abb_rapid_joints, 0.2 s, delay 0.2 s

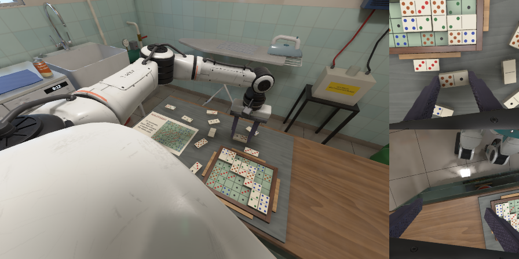R joints 117 52 -90 126 -64 97 -104, 321 -188 269, 0 0 -100, 0 100 0, 128. L joints 88 38 -98 80 90 -80 68, 542 235 68, 1 0 -100, -44 90 0, 58. Torso joints 362. Base. Head 49 46. Camera 122 60 532, 46 52 -72, 75 -66 0
T_ROB_R: MoveAbsJ [117.0,51.8,-89.5,126.4,-63.5,97.3,-103.6], vmax, fine, tool0;
T_ROB_R: g_MoveTo 128.0;
T_ROB_L: MoveAbsJ [88.3,38.1,-98.4,80.0,89.7,-80.2,68.5], vmax, fine, tool0;
T_ROB_L: g_MoveTo 58.4;
Set_torso [361.8];
Set_base [0.0,0.0,0.0];
Set_head [48.7,46.0];

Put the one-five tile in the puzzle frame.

T_ROB_R: MoveAbsJ [117.3,51.6,-89.3,126.2,-63.3,97.5,-103.6], vmax, fine, tool0;
T_ROB_L: MoveAbsJ [87.6,36.7,-98.2,93.6,87.4,-80.6,77.7], vmax, fine, tool0;
T_ROB_L: g_MoveTo 54.4;
Set_head [48.6,46.0];
